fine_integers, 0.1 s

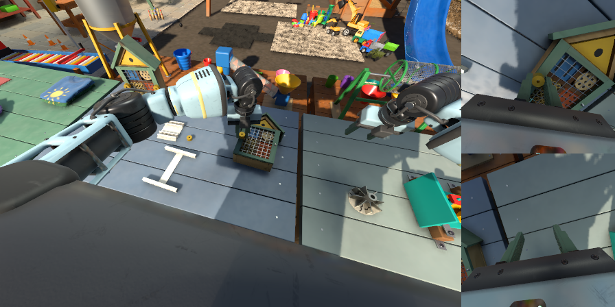R 635 -312 138, 35 -3 -94, -6 -100 1, 59. L 580 80 78, 0 0 -100, 30 -95 0, 24. Base. Head 15 56. Camera 185 19 531, 54 15 -83, 26 -97 0
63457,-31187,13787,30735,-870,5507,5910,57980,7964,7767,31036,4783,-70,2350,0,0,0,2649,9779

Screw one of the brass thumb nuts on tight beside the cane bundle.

63462,-31191,13784,30736,-870,5505,5910,57992,7940,7774,31301,-2649,-73,0,-10,15,0,2651,9768
